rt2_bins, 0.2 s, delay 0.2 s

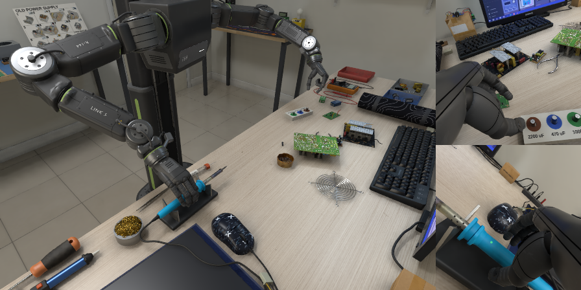R 379 -456 47, 26 -1 -97, 95 -19 26, 42, tips 13 11 104, 17 66 105, 3 66 105, -10 67 103, -23 68 92. L 545 277 107, -14 -48 -87, -96 27 0, 18, tips 13 -18 104, 13 -60 106, 5 -37 62, -8 -34 56, -18 -33 50. Base. Camera 689 -849 553, -39 72 -57, 88 48 -1

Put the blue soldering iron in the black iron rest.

0 126 128 133 128 128 128 121 128 128 128 128 128 128 128 128 128 128 128 128 128 128 128 128 128 128 128 128 128 198 128 128 128 128 128 128 128 128 128 128 128 128 128 128 128 128 128 128
